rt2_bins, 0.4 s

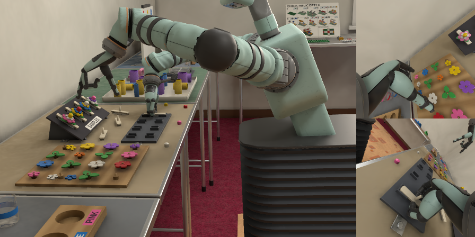R 535 -85 6, 0 3 -100, 4 100 3, 4, tips 15 26 90, 16 49 91, 5 38 53. L 590 342 192, 0 0 -100, -95 -31 0, 61, tips 13 11 103, 13 -89 104, 5 -36 63. Base. Camera 206 1478 453, 15 -95 -28, -99 -14 -4

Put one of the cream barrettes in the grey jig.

0 128 128 128 128 128 128 248 127 119 132 127 135 132 128 128 128 128 128 128 128 128 128 63 128 128 128 128 128 128 128 128 128 128 128 128
